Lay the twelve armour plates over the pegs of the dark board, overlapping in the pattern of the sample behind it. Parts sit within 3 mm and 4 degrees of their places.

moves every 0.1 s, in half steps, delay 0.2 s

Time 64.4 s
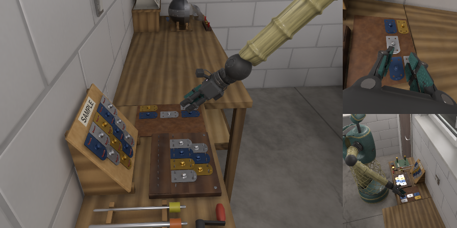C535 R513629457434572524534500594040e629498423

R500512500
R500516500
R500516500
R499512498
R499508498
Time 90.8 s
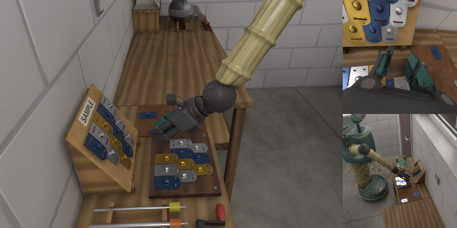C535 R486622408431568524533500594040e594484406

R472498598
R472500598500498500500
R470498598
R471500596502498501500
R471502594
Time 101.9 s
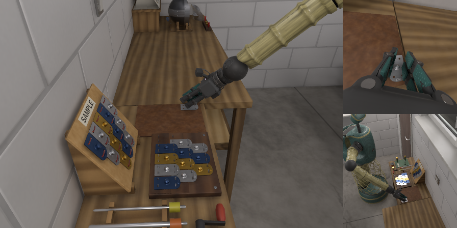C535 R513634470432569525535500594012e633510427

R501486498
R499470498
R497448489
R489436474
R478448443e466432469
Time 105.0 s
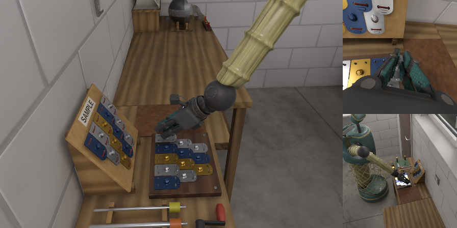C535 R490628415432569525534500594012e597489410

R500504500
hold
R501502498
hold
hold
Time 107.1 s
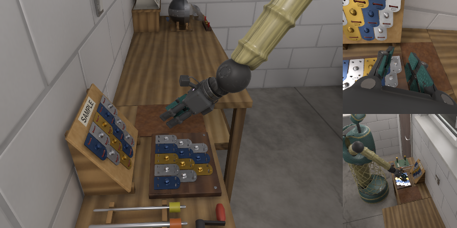C535 R498611412432569525534500594040e607475405

R526474489
R512488495
R505494497
hold
hold
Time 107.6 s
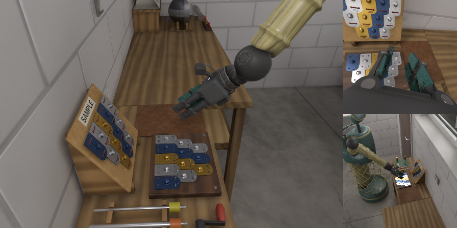C535 R507603409432569525534500594040e617466400

hold
hold
hold
hold
hold
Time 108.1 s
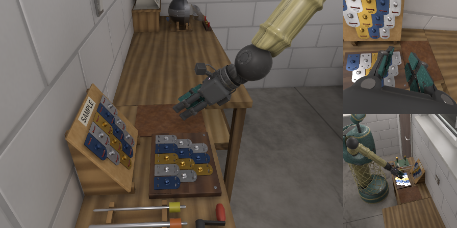C535 R507602409432569525534500594040e618466400

hold
hold
hold
hold
hold
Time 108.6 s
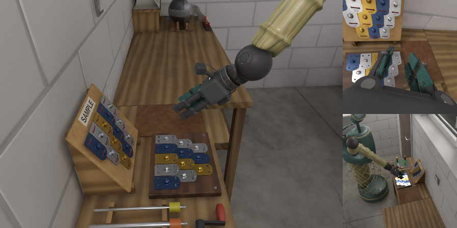C535 R507602409432569525534500594040e618466400

done
